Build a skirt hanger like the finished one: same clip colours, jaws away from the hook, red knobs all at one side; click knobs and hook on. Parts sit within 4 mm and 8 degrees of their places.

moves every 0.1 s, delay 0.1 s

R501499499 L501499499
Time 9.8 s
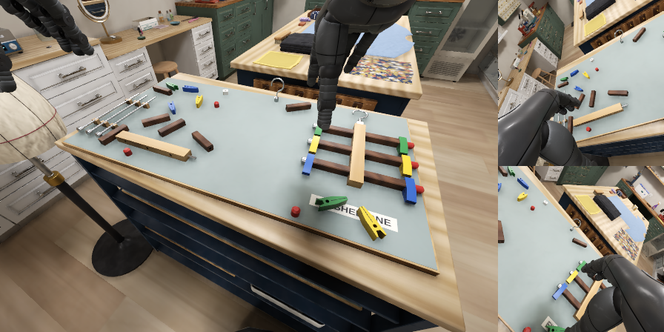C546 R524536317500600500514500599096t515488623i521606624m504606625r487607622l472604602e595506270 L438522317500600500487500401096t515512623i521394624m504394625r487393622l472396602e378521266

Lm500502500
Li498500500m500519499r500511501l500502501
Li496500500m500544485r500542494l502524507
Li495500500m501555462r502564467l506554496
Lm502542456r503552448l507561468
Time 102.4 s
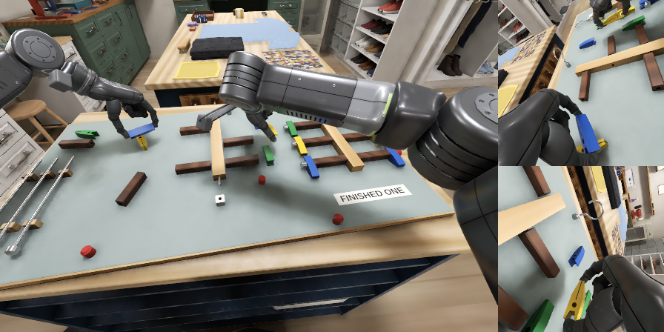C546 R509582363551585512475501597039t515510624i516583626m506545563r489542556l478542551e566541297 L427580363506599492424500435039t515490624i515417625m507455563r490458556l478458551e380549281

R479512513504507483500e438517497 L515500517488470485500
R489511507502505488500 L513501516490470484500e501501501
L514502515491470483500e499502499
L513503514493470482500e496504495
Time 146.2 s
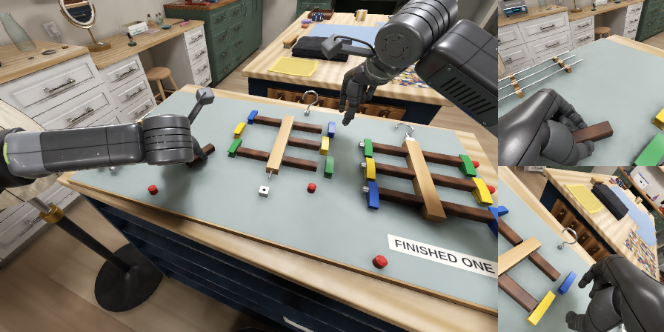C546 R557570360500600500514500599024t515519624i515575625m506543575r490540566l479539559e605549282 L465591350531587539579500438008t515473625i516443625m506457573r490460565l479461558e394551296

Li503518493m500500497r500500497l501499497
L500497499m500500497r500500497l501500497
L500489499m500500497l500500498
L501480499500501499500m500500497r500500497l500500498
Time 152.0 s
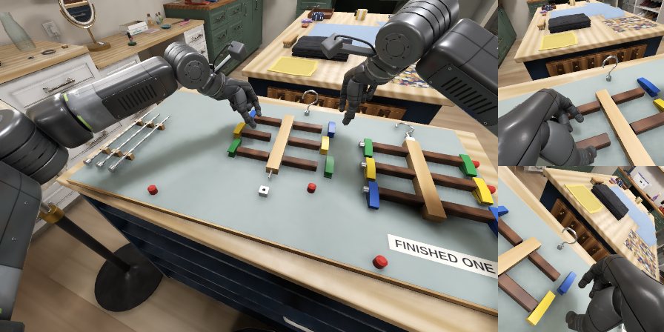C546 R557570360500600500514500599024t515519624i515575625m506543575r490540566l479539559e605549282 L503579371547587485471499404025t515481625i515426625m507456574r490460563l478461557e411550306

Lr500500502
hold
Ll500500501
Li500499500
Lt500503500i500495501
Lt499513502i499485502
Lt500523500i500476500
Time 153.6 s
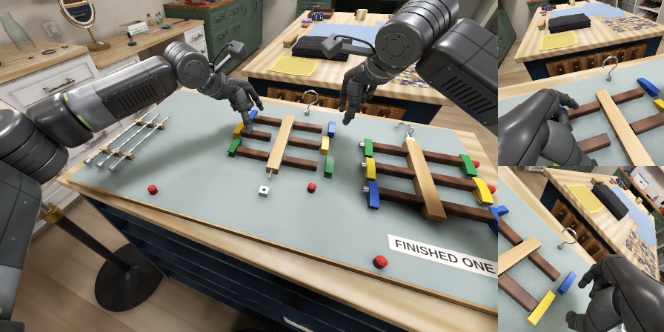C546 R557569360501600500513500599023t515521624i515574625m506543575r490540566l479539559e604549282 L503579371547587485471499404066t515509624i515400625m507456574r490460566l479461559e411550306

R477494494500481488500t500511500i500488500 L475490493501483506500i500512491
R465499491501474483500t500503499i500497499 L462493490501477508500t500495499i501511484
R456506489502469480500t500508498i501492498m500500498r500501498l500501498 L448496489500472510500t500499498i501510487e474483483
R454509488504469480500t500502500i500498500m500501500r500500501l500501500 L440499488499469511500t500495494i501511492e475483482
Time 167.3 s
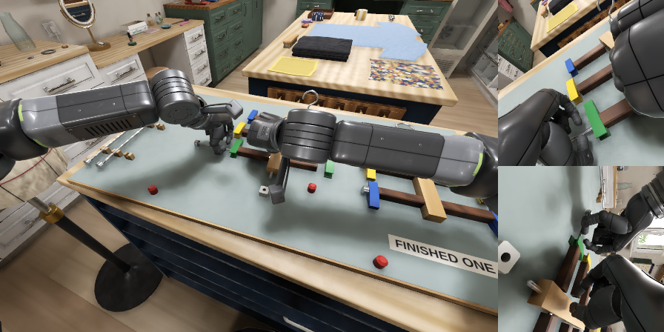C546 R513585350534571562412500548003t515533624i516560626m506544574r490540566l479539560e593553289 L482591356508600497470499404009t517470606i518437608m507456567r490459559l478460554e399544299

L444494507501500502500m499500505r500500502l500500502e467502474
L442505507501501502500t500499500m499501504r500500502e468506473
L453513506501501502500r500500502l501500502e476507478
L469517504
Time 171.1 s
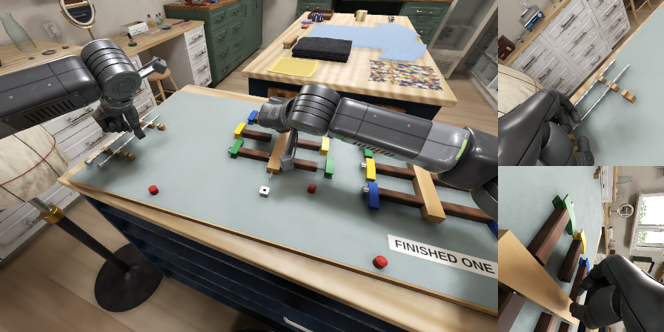C546 R519586369534571562412500548003t515533624i516560626m506544574r490540566l479539560e592555290 L419584360501600501584500446011t517471606i518434608m506457574r490459566l479461560e386541288

L482508502500483501500
L492504500500490501500
hold
hold
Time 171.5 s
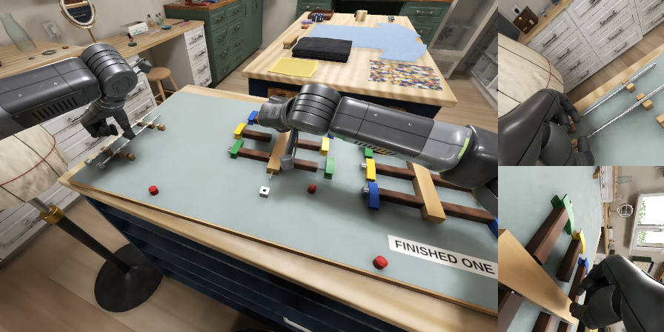C546 R520586369534570562412500548003t515533624i516560626m506544574r490540566l479539560e592554290 L411587362500600500595500468011t517471606i518434608m506457574r490459566l479461560e388541289

hold
L501506499t500495500i500505500
L501513499501500500500
L501516499
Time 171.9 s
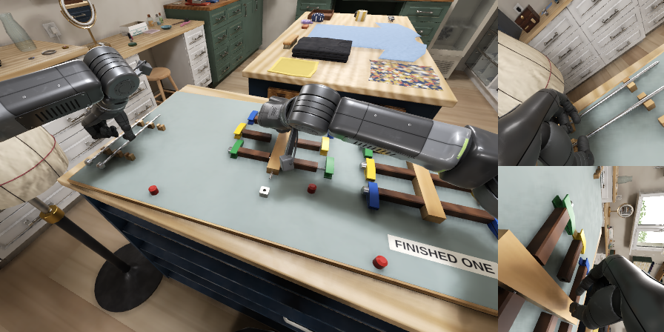C546 R519586369534570562412500548003t515533624i516560626m506544574r490540566l479539560e592554290 L410589362500600500595500469008t517469606i518436608m506457574r490459566l479461560e388542289

L501513499i500505500
L501509499i500505500
L501505499t500499500i501505500
Lt500498500i501505500
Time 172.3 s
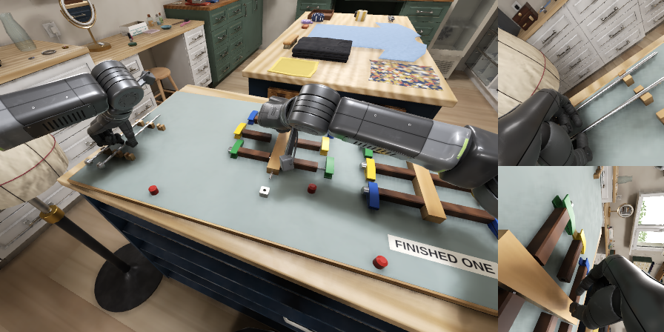C546 R519586369534570562412500548003t515533624i516560626m506544574r490540566l479539560e592554290 L411594362500600500595500469002t517466606i518442608m506457574r490459566l479461560e387544289

Li500505500
Lt500502501i500505500
Lt500500499i500501499
Lt501497498i501502497m500499498r500500498l500499499
Lt501493497i501504496m500500497r500500497l501500497
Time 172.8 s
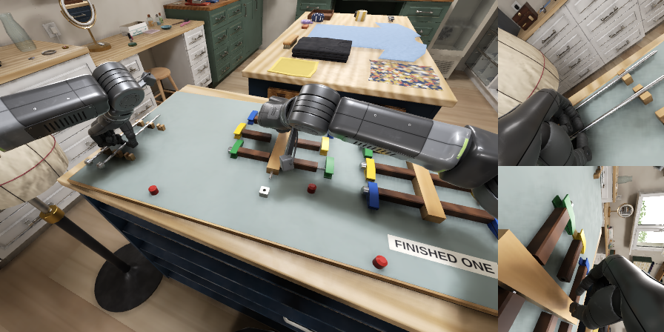C546 R519586369534570562412500548003t515533624i516560626m506544574r490540566l479539560e592554290 L411595362500600500595500469000t517466606i519447608m506457574r490459566l479461560e387544290

Lt501493497i501505497m500500497
Lt501492497i501506498m500500497r500500497l501499497
Lm500500497r500500497l501500497
Lm500500497
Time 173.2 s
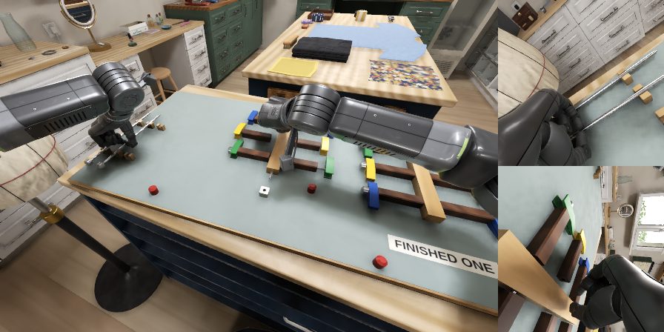C546 R519586369534570562412500548003t515533624i516560626m506544574r490540566l479539560e592554290 L411595362500600500595500469000t518464606i520448607m506456570r490460562l479460556e387544290

L500498499t501490495i501508495m500500497r500500497l500500498
L500490500t502481489i503515489m500500497
L501481500t504474481i505522482m500500497l500499499
L502473501501503501500i504522480m500500497r499499498l500499498
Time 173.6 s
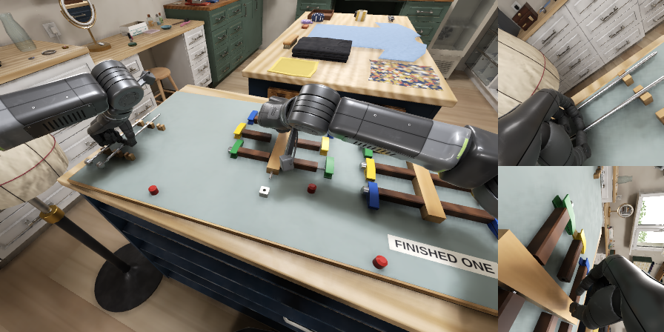C546 R519586369534571562412500548003t515533624i516560626m506544574r490540566l479539560e592554290 L411593362500600500595500468000t517463605i520449607m506456566r490460559l479460554e387544290

L505473501500509500500t505474481i506524479m500499498
L512477507500518500500t505475482m500499498e501490499
L520482513500526500500t505475481i506524478r500499499l500499499e502491500
L528488519500532501500t505475481r500499499e504493502
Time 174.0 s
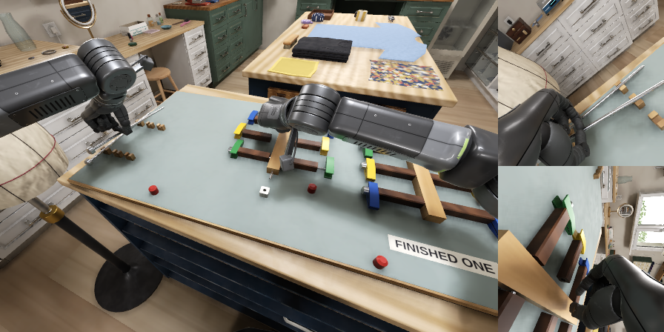C546 R519585369534570562412500548003t515533624i516560626m506544574r490540566l479539560e592554290 L413584364500600500589500454000t517461606i519448608m506456564r490459557l479459552e387541289

L532492521500535500500
L533497523500536500500
L534500523500536500500r500499499
L535503524501536500500
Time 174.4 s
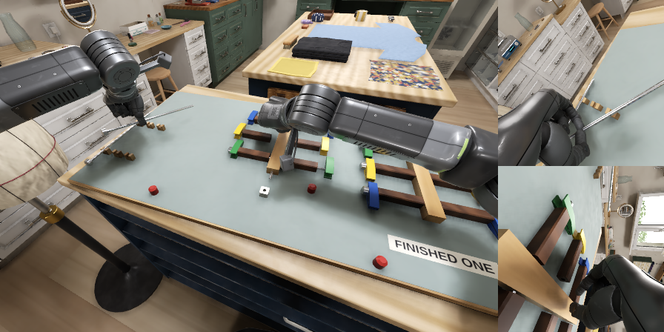C546 R519586369534570562412500548003t515533624i516560626m506544574r490540566l479539560e592554290 L425582373499600500559500419000t517461606i519448608m506455563r490458557l478458551e389539290

L534505523501535500500
L534508523501535500500e511506511
L533511522501535500500e513508513
L530514520501534499500e513511513
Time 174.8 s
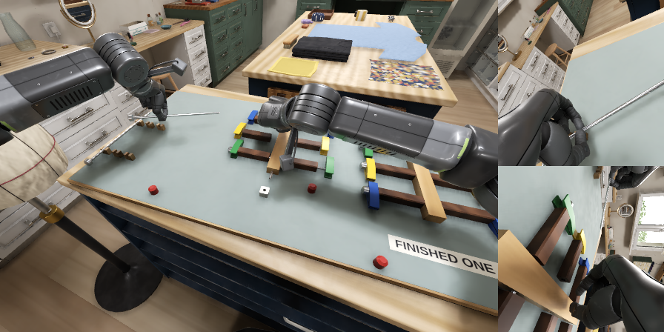C546 R519585369534570562412500548003t515533624i516560626m506544574r490540566l479539560e592554290 L438584382499600500515500401000t517461606i519448608m506455563r490457556l478458551e393541294

L525516518501531499500e513512512
L518517512500524499500
L511516506500517500500
L505510502500509500500
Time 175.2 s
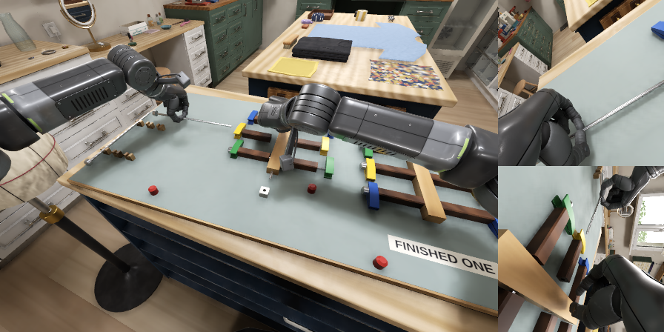C546 R519586369534570562412500548003t515533624i516560626m506544574r490540566l479539560e592554290 L446591388499600500478500403000t517461606i519448608m506455563r490457556l478458551e397545298

L502503500
hold
hold
hold
L501502498499501497500
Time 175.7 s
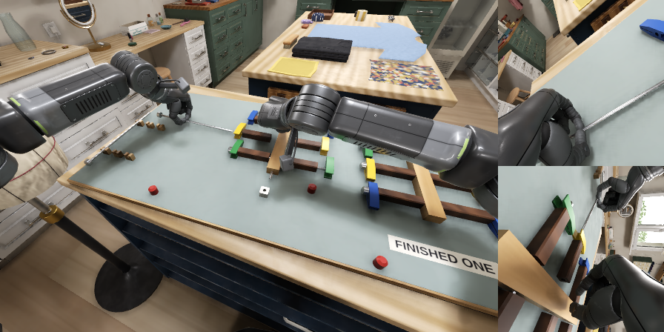C546 R519586369534570562412500548003t515533624i516560626m506544574r490540566l479539560e592554290 L447593389499600501472500404000t517461606i519448608m506455563r490457556l478458551e398547299

L501504497498501494500
L502503497
L503500498
L504498498
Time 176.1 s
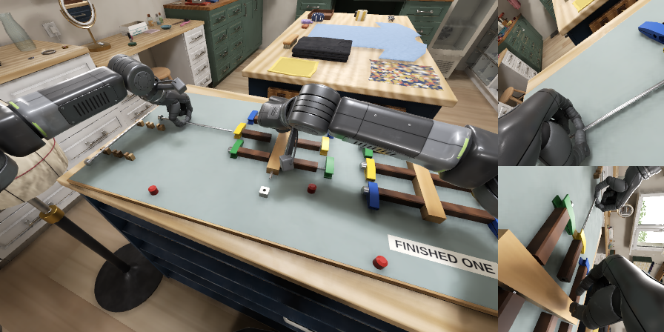C546 R519586369534570562412500548003t515533624i516560626m506544574r490540566l479539560e592554290 L447595388505600499472500404000t517461606i519448608m506455563r490457556l478458551e397549298

Lt505475482i506525477
hold
hold
L502498498500500499500
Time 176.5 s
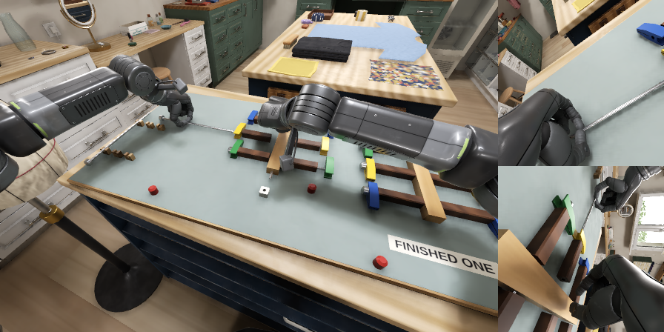C546 R519586369534570562412500548003t515533624i516560626m506544574r490540566l479539560e592554290 L448595388505600499472500404000t517461606i519448608m506455563r490457556l478458551e397549298

L504498498500501499500
L506498497
L507498497i506525476
L507498497
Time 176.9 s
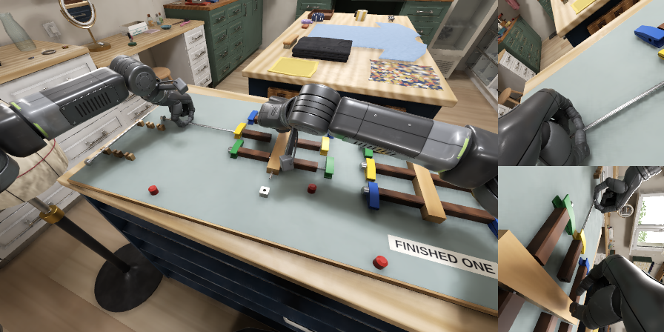C546 R519586369534570562412500548003t515533624i516560626m506544574r490540566l479539560e592554290 L450595388506600499471500404000t517461606i519448608m506455563r490457556l478458551e397549298

L506498498
L504498498
hold
hold
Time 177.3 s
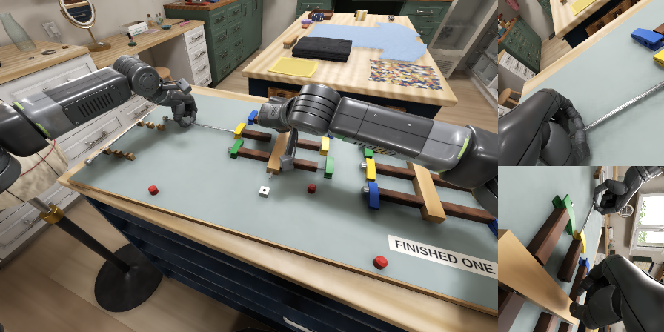C546 R519586369534570562412500548003t515533624i516560626m506544574r490540566l479539560e592554290 L451595387506600499471500404000t517461606i519448608m506455563r490457556l478458551e398549299

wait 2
L505498498
L509498496500499500500
L514498494
L516498494
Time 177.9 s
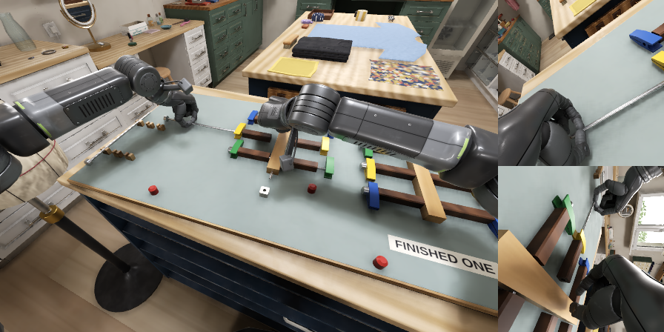C546 R519586369534570562412500548003t515533624i516560626m506544574r490540566l479539560e592554290 L453595387506600499471500404000t517461606i519448608m506455563r490457556l478458551e398549299

L522498492
L528498490
L533499488e512494507
L535499487
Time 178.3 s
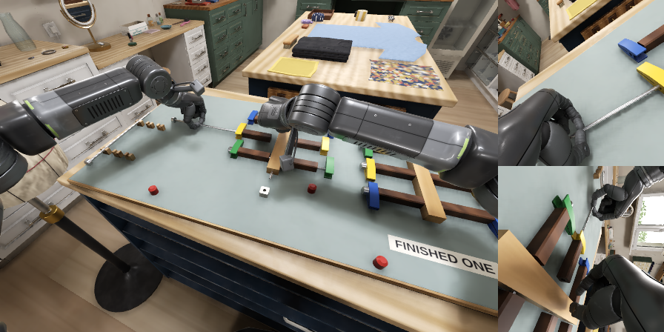C546 R519586369534570562412500548003t515533624i516560626m506544574r490540566l479539560e592554290 L460595384506600499472500404000t517461606i519448608m506455563r490457556l478458551e400548300

L535499487t506476483i507525475
L533499487
L527499490
L519499493
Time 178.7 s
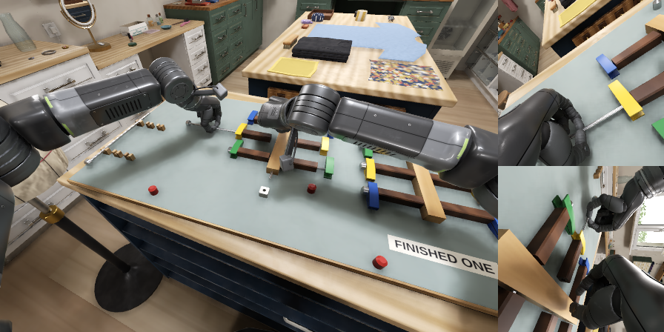C546 R519586369534570562412500548003t515533624i516560626m506544574r490540566l479539560e592554290 L473595380506600499472500404000t517461606i519448608m506455563r490457556l478458551e405547303

L510498495
L504498497
hold
hold
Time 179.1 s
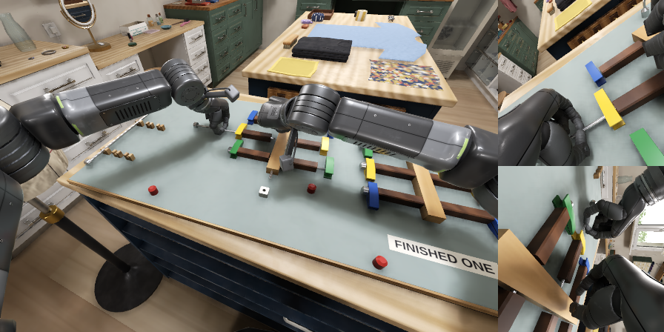C546 R519586369534571562412500548003t515533624i516560626m506544574r490540566l479539560e592554290 L478595378506600499472500404000t517461606i519448608m506455563r490457556l478458551e407546304

L501499499499501500500
hold
L503499499
L505498498
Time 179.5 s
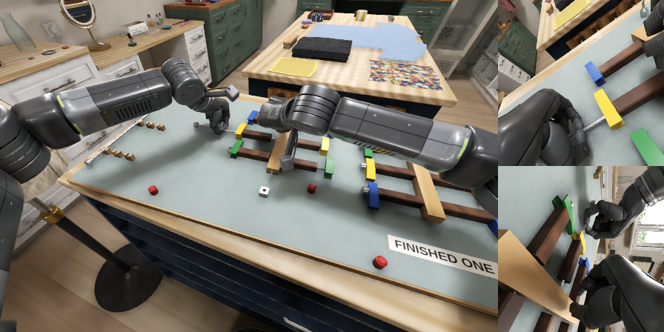C546 R519586369534570562412500548003t515533624i516560626m506544574r490540566l479539560e592554290 L478595378506600497471499404000t517461606i519448608m506455563r490457556l478458551e408546305

L509498497
L513498495
L517498494
L519498494
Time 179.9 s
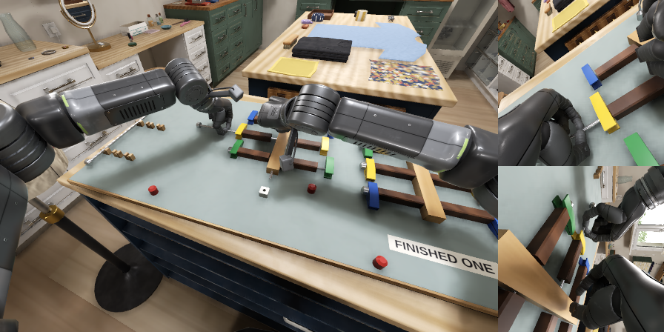C546 R519586369534570562412500548003t515533624i516560626m506544574r490540566l479539560e592554290 L481595378506600497471499404000t517461606i519448608m506455563r490457556l478458551e409546305

L517498494e510497504
L513499495e508496503
L509498496
L507499497
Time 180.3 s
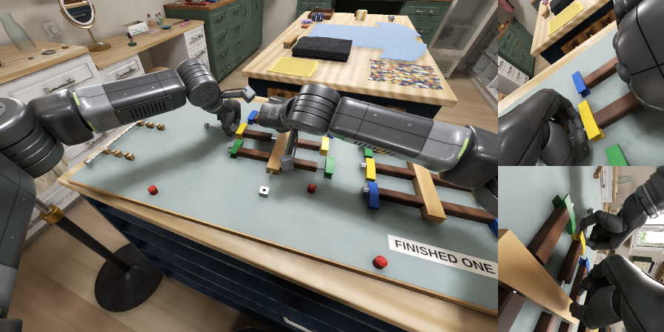C546 R519586369534571562412500548003t515533624i516560626m506544574r490540566l479539560e592554290 L487595376506600498471499404000t517461606i519448608m506455563r490457556l478458551e413545307

hold
hold
hold
hold
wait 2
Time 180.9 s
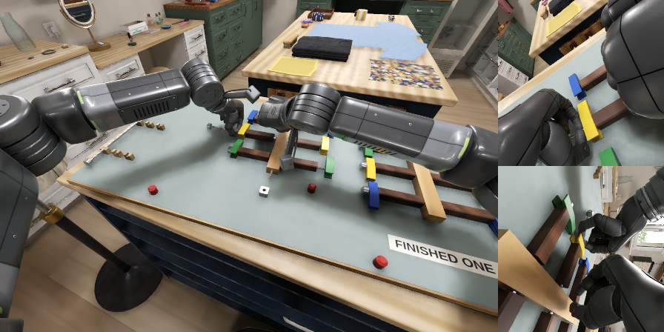C546 R519585369534570562412500548003t515533624i516560626m506544574r490540566l479539560e592554290 L489595375506600498471499404000t517461606i519448608m506455563r490457556l478458551e414545307

L499498499
hold
Lt505476484i507525474
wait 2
L500499499500500499500t503487493i504515488
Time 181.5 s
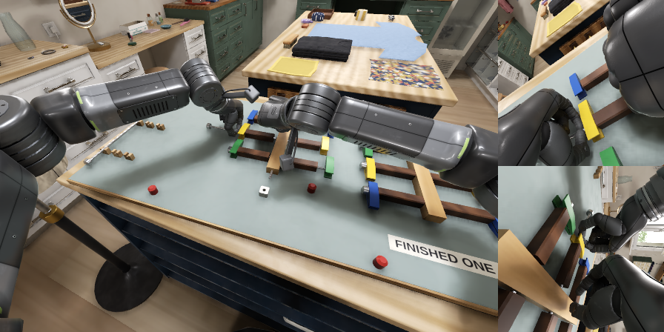C546 R519585369534571562412500548003t515533624i516560626m506544574r490540566l479539560e592554290 L489595375506600497471499404000t517461606i519448608m506455563r490457556l478458551e413545307

L500499499500500498500t500500499i500501500
Lt500501500i500499500
L501499498500500498500t500501500i500498500
Lt500501500i500498500
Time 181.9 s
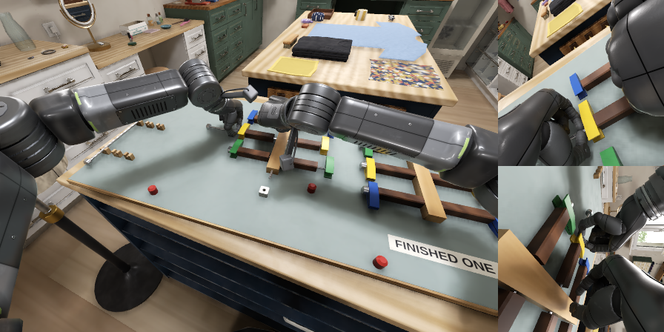C546 R519585369534571562412500548003t515533624i516560626m506544574r490540566l479539560e592554290 L489595375507600497471500404000t517463607i519447609m506455563r490457556l478458551e413545307

L500497499499500498500t500503500i499497500
L496489500t501508500i499490500m500501504r500500503l500501501
L489480501500500500500i499491499m500500506r500501504l500502505
L470480503501501502500t500504500m500502507r500502507l500501504
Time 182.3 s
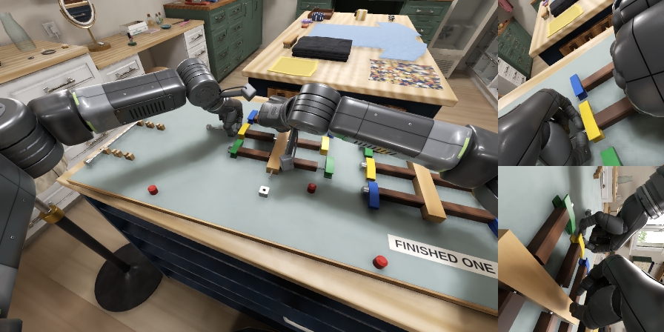C546 R519585369534571562412500548003t515533624i516560626m506544574r490540566l479539560e592554290 L489594375510599496471499404002t517466606i518443609m506456564r490457557l478459551e412545306

L450488506m500500506l500501503
L441501507501501502500t500499500m500500505r500499503l501500502e468504483
L445510507501501502500r500500502e472506484
L461515505501501502500m500500502r500500502l500500502
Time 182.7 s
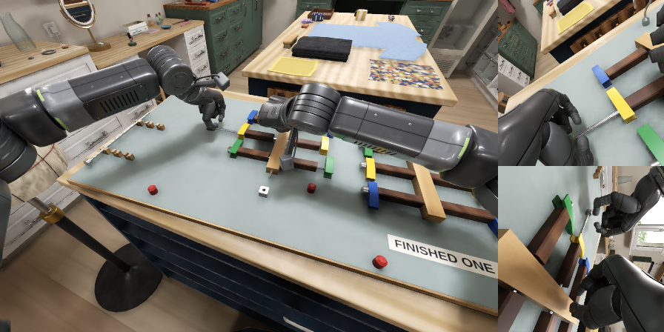C546 R519585369534570562412500548003t515533624i516560626m506544574r490540566l479539560e592554290 L473589378508600498470500405008t517470606i518436608m506457572r490459563l478460556e403545302

L478516503501500502500r500501503l500500502
L498510499r500500501
L510504495r500501501l500500501
L520499492l501500501
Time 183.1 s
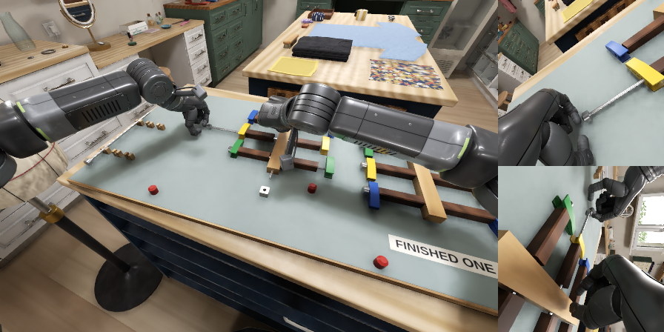C546 R519585369534571562412500548003t515533624i516560626m506544574r490540566l479539560e592554290 L462595379505600499469500405008t517469606i518436608m506457574r490459566l478460558e398547298

L524499490
L528498490
L529498490
L529498490e514495508
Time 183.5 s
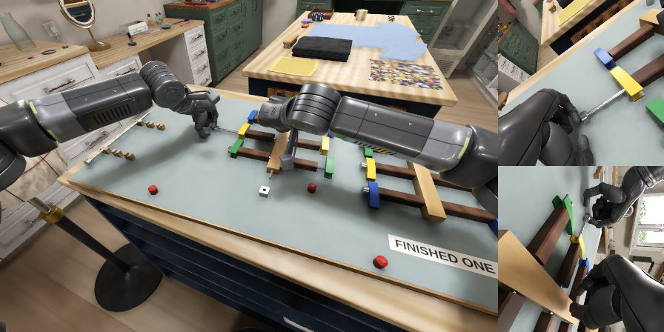C546 R519585369534570562412500548003t515533624i516560626m506544574r490540566l479539560e592554290 L470595376505600499469500405008t517469606i518436608m506457574r490460566l479460559e401547301

L528499490
L526499491
L524499491
L520498492
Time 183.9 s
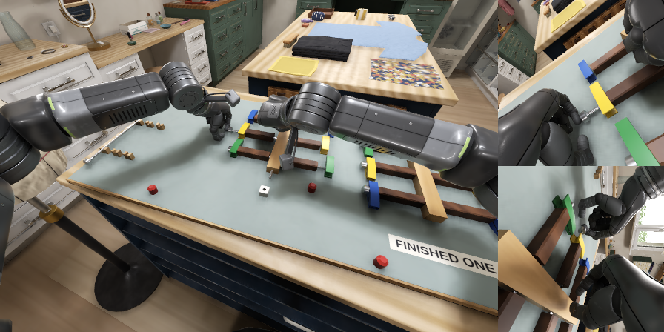C546 R519585369534570562412500548003t515533624i516560626m506544574r490540566l479539560e592554290 L480595373505600499469500405008t517469606i518436608m506457574r490460566l479460559e406545303

L515498494
L509499496
hold
hold
